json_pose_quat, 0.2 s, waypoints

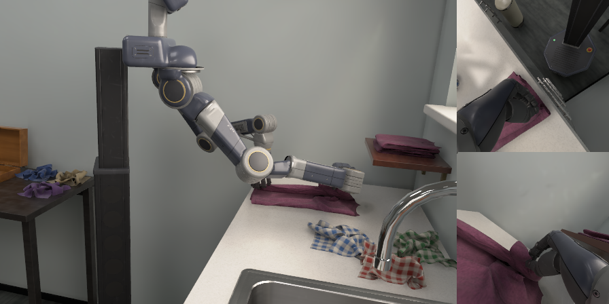R 642 -152 984, 24 59 -77, 30 72 63, 0, tips 17 39 125, 21 54 126, 8 51 126, -13 47 122, -27 49 110. L 402 -16 949, 28 50 -82, 41 71 57, 0, tips 15 -44 124, 19 -57 125, 5 -50 127, -12 -47 122, -27 -49 109. Base. Camera -73 -1368 1442, 25 93 -25, 97 -24 5
{"right": {"position": [0.642, -0.152, 0.984], "rotation": [0.065, 0.183, 0.924, 0.330], "gripper": 0.000, "thumb": [0.017, 0.039, 0.125], "index": [0.021, 0.054, 0.126], "middle": [0.008, 0.051, 0.126], "ring": [-0.013, 0.047, 0.122], "little": [-0.027, 0.049, 0.110]}, "left": {"position": [0.402, -0.016, 0.949], "rotation": [0.075, 0.248, 0.921, 0.291], "gripper": 0.000, "thumb": [0.015, -0.044, 0.124], "index": [0.019, -0.057, 0.125], "middle": [0.005, -0.050, 0.127], "ring": [-0.012, -0.047, 0.122], "little": [-0.027, -0.049, 0.109]}, "base": [0.000, 0.000, 0.000]}

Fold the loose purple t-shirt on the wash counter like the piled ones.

{"right": {"position": [0.638, -0.160, 0.970], "rotation": [0.065, 0.179, 0.923, 0.334], "thumb": [0.021, 0.080, 0.100], "index": [0.019, 0.029, 0.114], "middle": [0.005, 0.038, 0.119]}, "left": {"position": [0.401, -0.019, 0.945], "rotation": [0.078, 0.247, 0.920, 0.294], "thumb": [0.021, -0.081, 0.102], "index": [0.020, -0.038, 0.116], "middle": [0.005, -0.036, 0.119]}}
